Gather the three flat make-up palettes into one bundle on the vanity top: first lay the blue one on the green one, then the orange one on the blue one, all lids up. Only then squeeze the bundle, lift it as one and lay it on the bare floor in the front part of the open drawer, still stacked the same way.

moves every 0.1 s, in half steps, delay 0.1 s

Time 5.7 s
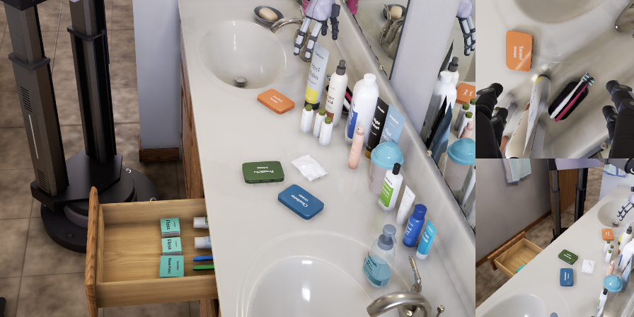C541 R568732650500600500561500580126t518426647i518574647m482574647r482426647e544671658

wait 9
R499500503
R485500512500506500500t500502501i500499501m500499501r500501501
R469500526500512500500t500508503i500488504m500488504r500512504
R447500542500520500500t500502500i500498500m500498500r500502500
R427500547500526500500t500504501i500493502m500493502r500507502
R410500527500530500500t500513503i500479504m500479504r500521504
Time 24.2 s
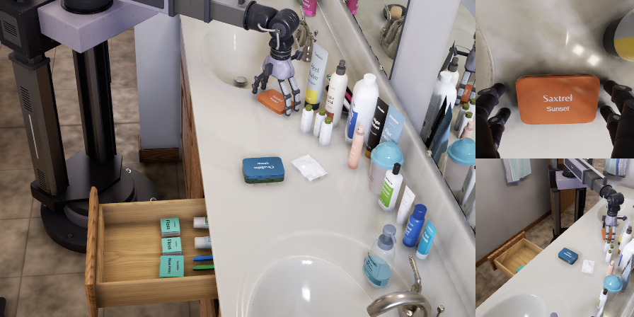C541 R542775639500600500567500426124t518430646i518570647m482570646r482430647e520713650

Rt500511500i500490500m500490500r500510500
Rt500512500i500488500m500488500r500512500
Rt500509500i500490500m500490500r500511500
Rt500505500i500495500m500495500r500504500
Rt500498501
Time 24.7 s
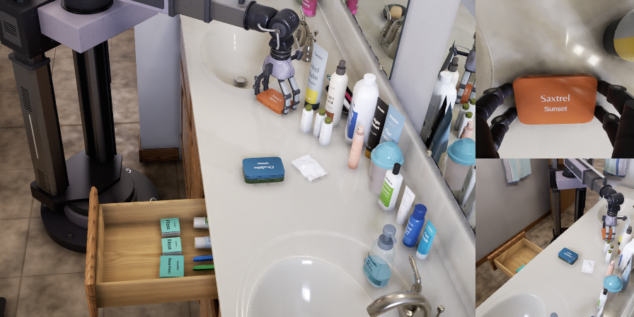C541 R542775639500600500567500426100t518442647i518558647m482559647r482442647e520713650

Rt500500501i500489501m500489501r500510501
Rt500507502i500481501m500481501r500519501
Rt500510502i500478501m500477501r500523501
Rt500511502m500480501r500524501
hold
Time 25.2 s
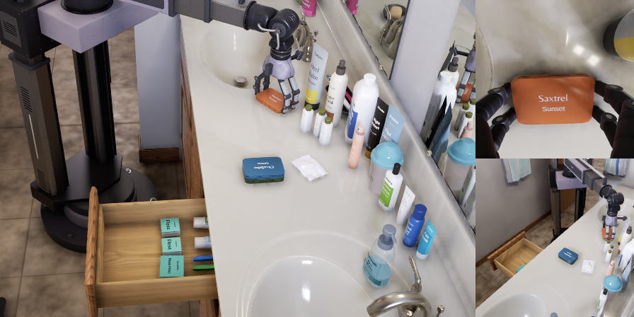C541 R542775639500600500567500426097t518441648i518554647m482555647r482442647e520713650

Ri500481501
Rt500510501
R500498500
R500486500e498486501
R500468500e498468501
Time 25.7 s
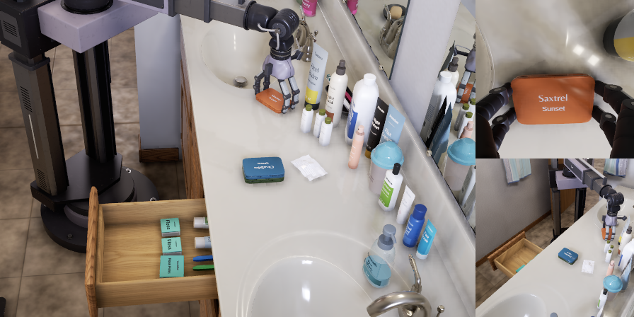C541 R542774639500600500567500426097t518442648i518554647m482555647r482442647e520713650

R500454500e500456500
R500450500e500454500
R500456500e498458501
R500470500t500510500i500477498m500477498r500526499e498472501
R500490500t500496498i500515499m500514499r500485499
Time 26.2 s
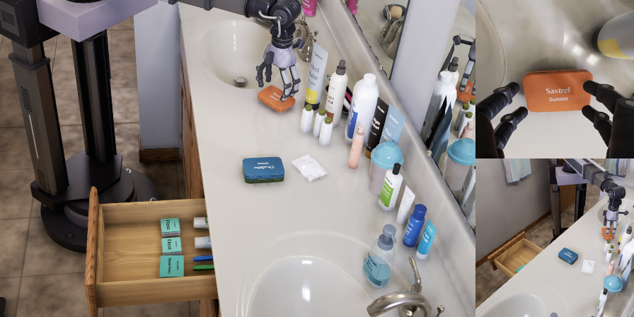C541 R542764639500600500567500426075t518449649i518540648m482541648r482460648e520702650

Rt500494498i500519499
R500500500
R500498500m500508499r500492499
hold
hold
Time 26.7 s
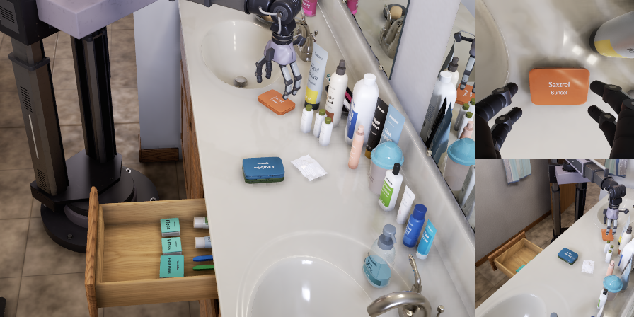C541 R542762639500600500567500426092t518445647i518554647m482554647r482446647e520701650

hold
Rt500496500i500504500m500504500r500496500
R501500497t500490500i500510500m500509500r500491500
R502500495500502500500t500487500i500515500m500514500r500486500
R502500495t500490500m500512500
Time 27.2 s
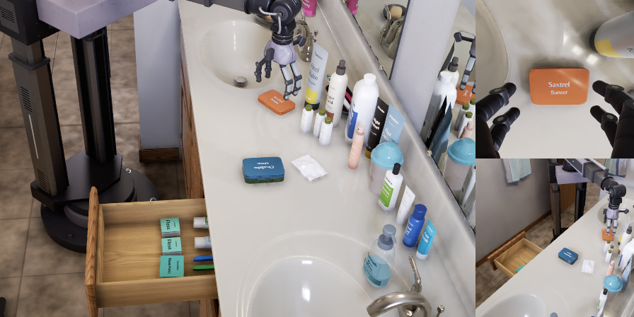C541 R542762639500600500567500426101t518441647i518558647m482558647r482442647e520701650

R502500495500502500500t500493500
R503500497500502500500r500498500
R503500497500502500500t500499500
R501500497
hold
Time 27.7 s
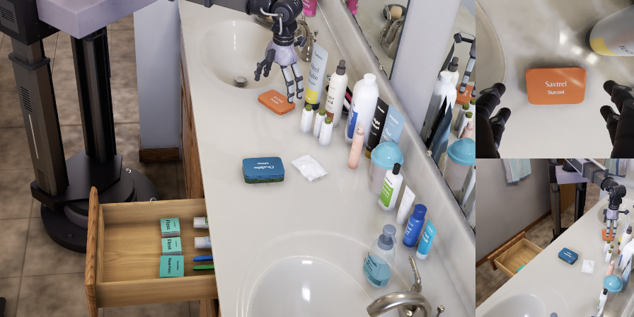C541 R543762638500600500566500424125t518429647i518570647m482570647r482430647e520701649

hold
hold
R500506500
R500518500e500518500
R500536500e500534500
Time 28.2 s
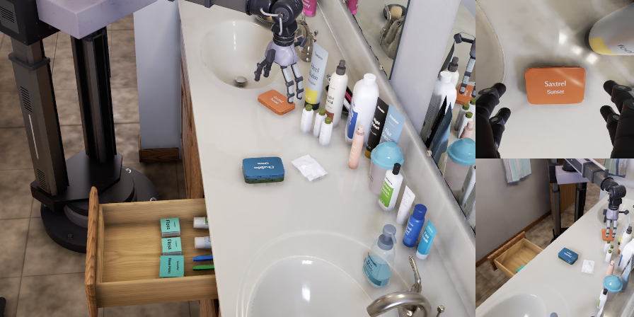C541 R543763638500600500565500424124t518430647i518570647m482570647r482430647e520701649

R500548500e500544500
R500550500e500546500
R500542500e500542500
R500528500e500528500
hold
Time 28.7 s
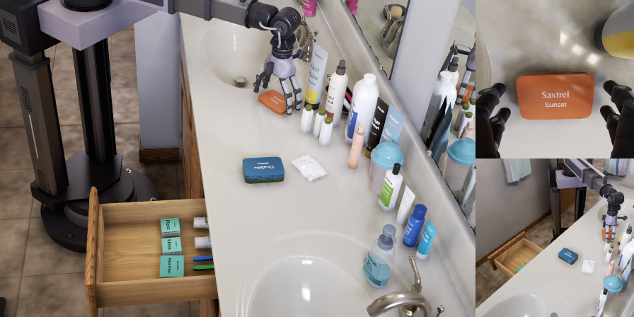C541 R543774638500600500565500424124t518430647i518570647m482570647r482430647e520712649

hold
hold
hold
Rt500502500i500498500m500498500r500502500
Rt500508500i500492500m500492500r500507500
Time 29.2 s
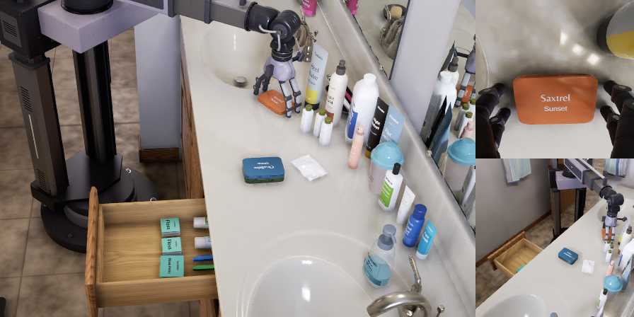C541 R543775638500600500565500424124t518430647i518570647m482570647r482430647e520713649

Rt500511500i500488500m500488500r500511500
Rt500510500i500489500m500489500r500511500
Rt500507500i500496500m500496500r500504500
Rt500504500i500496500m500496500r500504500
Rt500495500i500496500m500496500r500504500
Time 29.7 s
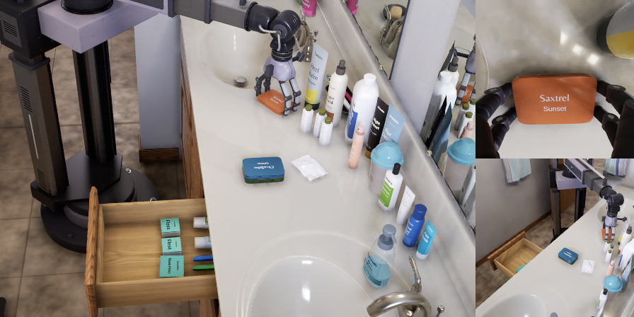C541 R543775638500600500565500424100t518442647i518558647m482558647r482442647e520713649

Rt500501501i500486501m500486501r500513501
Rt500508502i500479501m500479501r500520501
Rt500511502i500478501m500478501r500523501
Rr500524501
hold
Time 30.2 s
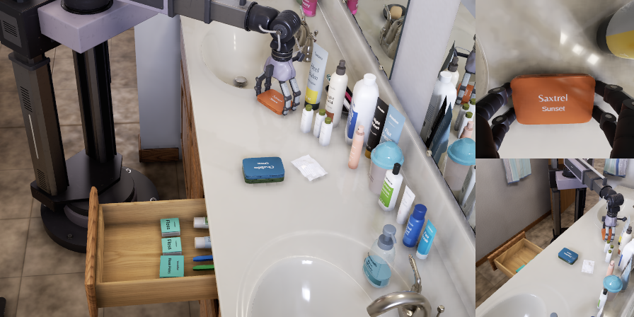C541 R543775638500600500565500424097t518441648i518554647m482554647r482442647e520713649

R500500500
hold
hold
R500496500
R500484500e500482500
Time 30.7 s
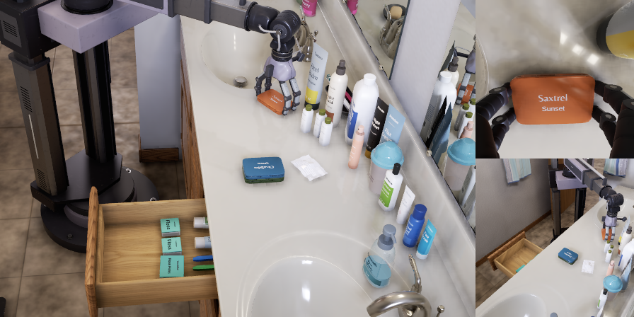C541 R543775638500600500565500424097t518441648i518554647m482554647r482442647e520713649

R500466500e500468500
R500452500e500456500
R500448500e500454500
R500456500e500456500
R500472500e500472500
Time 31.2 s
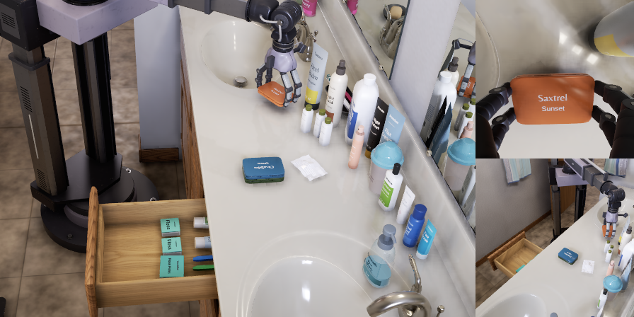C541 R543766638500600500565500424097t518441648i518554647m482554647r482442647e520705649

hold
hold
hold
hold
R491500486500494500500
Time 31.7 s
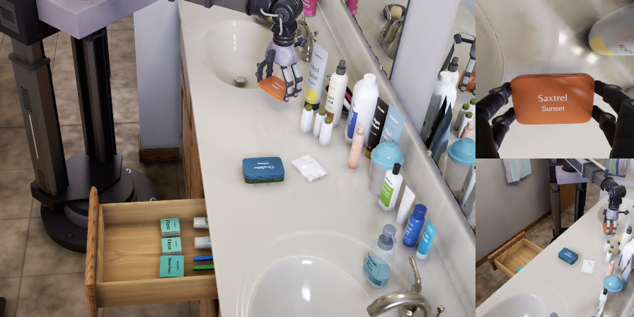C541 R543763638500600500565500424097t518441648i518554647m482554647r482442647e520701649

R481500469500488500500
R467498448500480500500
R460500434500474500500
R453500419500468500500
R454500412500466500500
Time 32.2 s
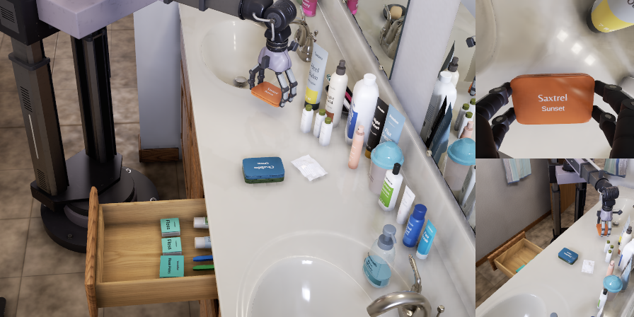C541 R537762628500600500575500434097t518441648i518554647m482554647r482442647e515701640

R460498404498464501500
R470500402498464501500
R484500400500464500500
R494500398500464500500
R500500398498464501500
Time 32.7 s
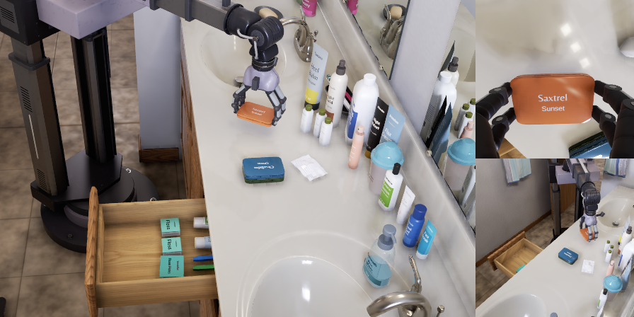C541 R528762602500600500593500462097t518441648i518554647m482554647r482442647e508701618

R504500397498464501500
R509500399500466500500
R512500401500466500500
R511500405498466501500
R512500413498470501500
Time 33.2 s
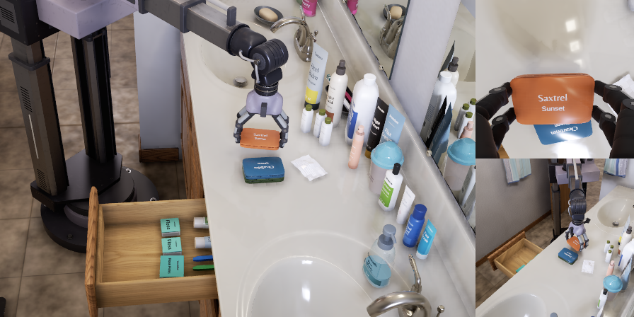C541 R529762575500600501600500494097t518441648i518554647m482554647r482442647e511701592

R509500433500478500500
R507500453500484500500
R502500476498490501500
hold
hold
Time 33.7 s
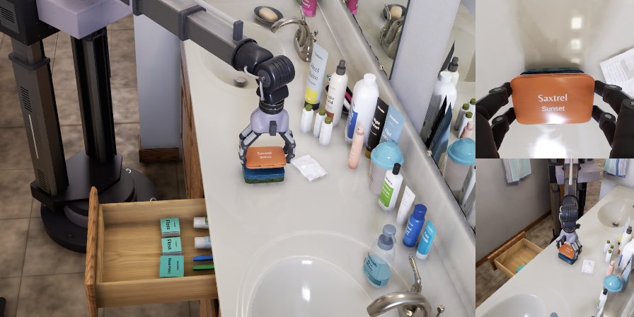C541 R531762559500600500599500513097t518441648i518554647m482554647r482442647e514701577

hold
hold
R500510500e499510498
R500522500e499524498
R500530500e499530498
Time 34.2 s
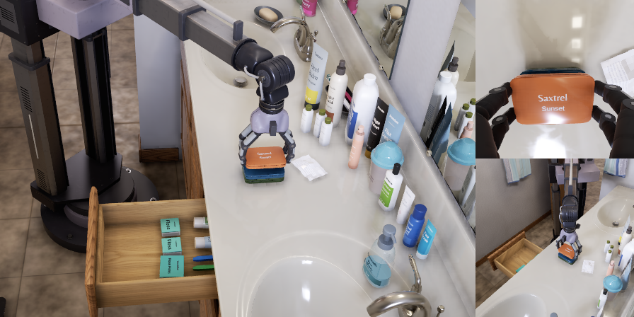C541 R531763559500600500599500514097t518441648i518554647m482554647r482442647e514702578

R500524500e499524498
hold
hold
hold
hold
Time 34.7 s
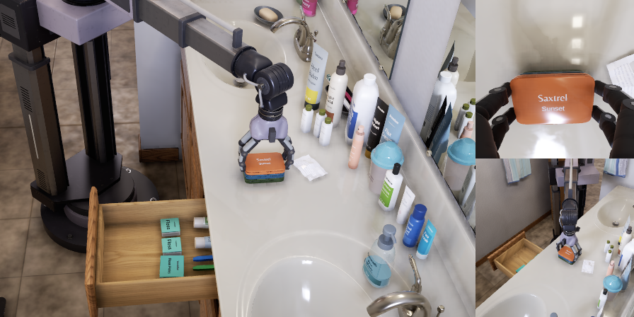C541 R531768559500600500599500513097t518441648i518554647m482554647r482442647e514706578

Rt500508500i500484500m500484500r500522501
Rt500503500i500493500m500493500r500509501
Rt500499500i500501500m500501500r500499500
hold
Rt500498500i500501500m500501500r500498500
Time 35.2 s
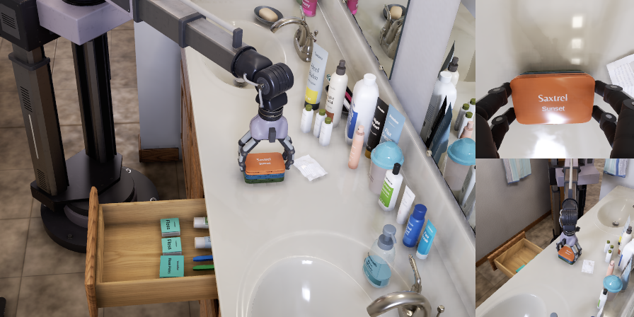C541 R531768559500600500599500513099t518440648i518555647m482555647r482441647e514706578

Rt500498500i500502500m500502500r500498500
Rt500496500i500505500m500505500r500496500
Rt500491499i500512500m500512500r500491500
Ri500512500m500512500
hold
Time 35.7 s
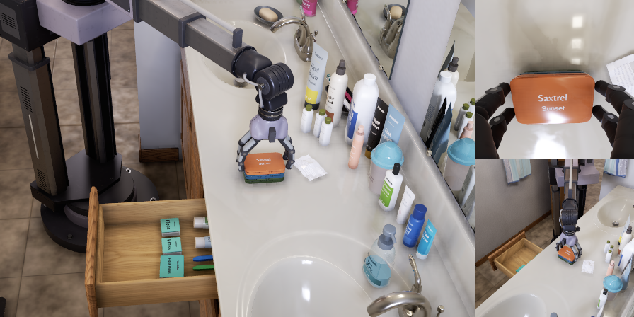C541 R531768559500600500599500513111t518434648i518561647m482561647r482435647e514706578

hold
hold
hold
R498500501t500501500
R496500499
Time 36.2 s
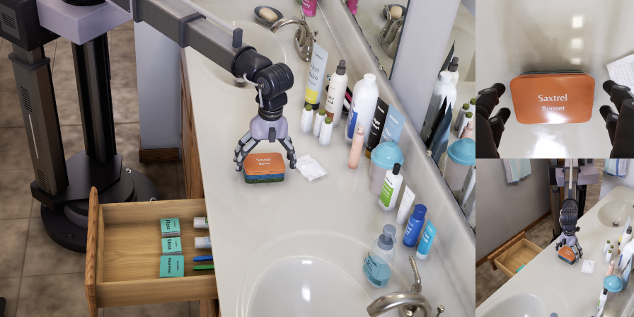C541 R531768559500600500599500513124t518429647i518570647m482570647r482430647e514706578

hold
hold
hold
R500504500
R500514500e499514498
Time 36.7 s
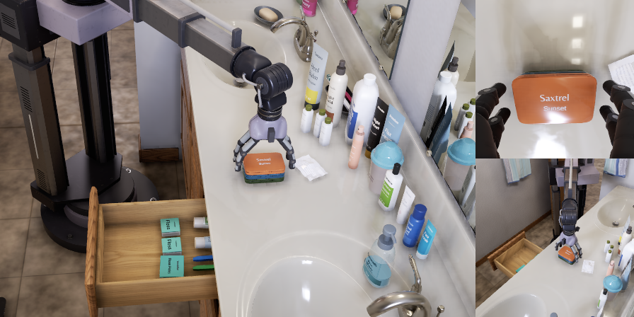C541 R530768559500600500599500513123t518430647i518570647m482570647r482430647e514706578

R500528500e499528498
R500536500e499536498
R500532500e499532498
R500516500
hold
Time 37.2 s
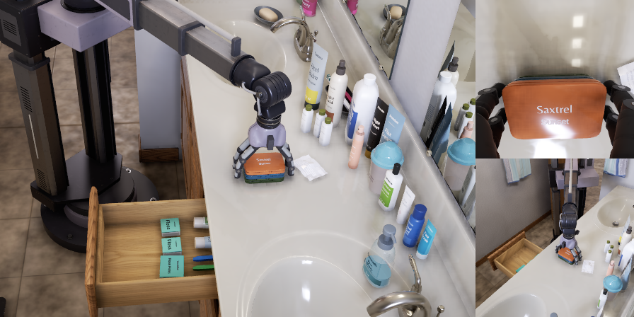C541 R530774559500600500599500513123t518430647i518570647m482570647r482430647e514713578

hold
Rt500502500i500499500m500498500r500503500
Rt500508500i500493500m500493500r500509500
Rt500511500i500489500m500489500r500512500
Rt500510500i500490500m500490500r500512500
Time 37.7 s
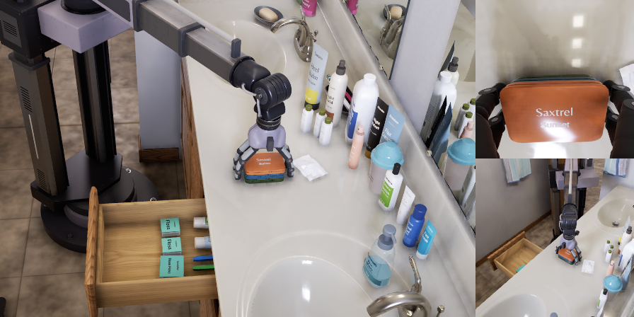C541 R530775559500600500599500513118t518433647i518567647m482567647r482434647e514713578

Rt500507500i500491499m500491499r500505500
Rt500504499i500497499m500497499r500504500
Rt500494500i500501500m500501500r500502500
Rt500502502i500489502m500488502r500515501
Rt500512502i500475501m500474501r500527500
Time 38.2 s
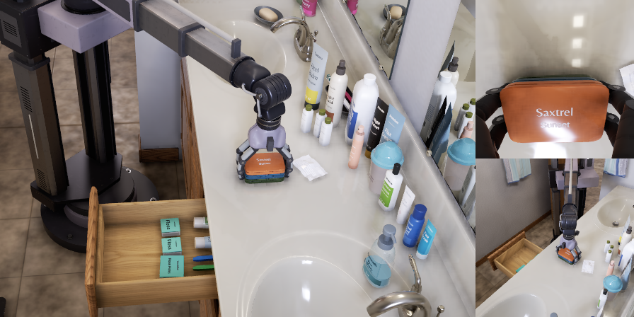C541 R530775559500600500599501513100t518442646i518558646m482558646r482443646e514713578

Rt500521502i500465499m500465499r500536498
Ri500467498m500466498r500536498
hold
Rt500518500
Rt500517500m500468498r500535498
